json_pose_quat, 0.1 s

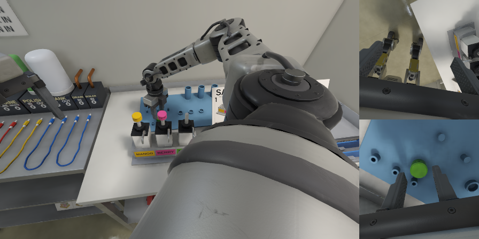R 420 -468 50, 0 0 -100, -6 -100 0, 42. L 396 -78 335, 0 0 -100, 0 -100 0, 110. Base. Head -61 46. Camera 80 -70 536, 34 -61 -72, -87 -49 0
{"right": {"position": [0.420, -0.468, 0.050], "rotation": [0.001, -1.000, 0.029, -0.001], "gripper": 0.042}, "left": {"position": [0.396, -0.078, 0.335], "rotation": [0.000, 1.000, 0.001, 0.000], "gripper": 0.110}, "base": [0.000, 0.000, 0.000], "head": [-1.057, 0.798]}

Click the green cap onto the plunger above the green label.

{"right": {"position": [0.419, -0.467, 0.031], "rotation": [0.000, -1.000, 0.025, 0.000]}}
